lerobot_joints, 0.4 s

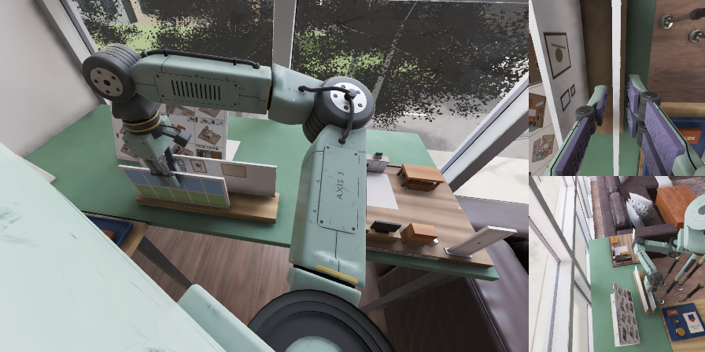R joints -14 108 -76 107 112 -98 10, 370 425 141, 0 0 -100, -91 -42 0, 22. Torso joints 567. Base. Head 34 48. Camera 221 44 514, 55 37 -74, 56 -83 0
{"j1.pos": -14.1, "j2.pos": 108.5, "j3.pos": -75.8, "j4.pos": 107.1, "j5.pos": 111.8, "j6.pos": -97.6, "j7.pos": 10.2, "grip.pos": 18, "t1.pos": 566.6, "forward.pos": 0.0, "left.pos": 0.0, "turn_left.pos": 0.0, "pan.pos": 34.0, "tilt.pos": 48.0}

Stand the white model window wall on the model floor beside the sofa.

{"j1.pos": -14.1, "j2.pos": 108.5, "j3.pos": -75.8, "j4.pos": 107.1, "j5.pos": 111.8, "j6.pos": -97.6, "j7.pos": 10.2, "grip.pos": 0, "t1.pos": 566.6, "forward.pos": 0.0, "left.pos": 0.0, "turn_left.pos": 0.0, "pan.pos": 33.9, "tilt.pos": 48.0}
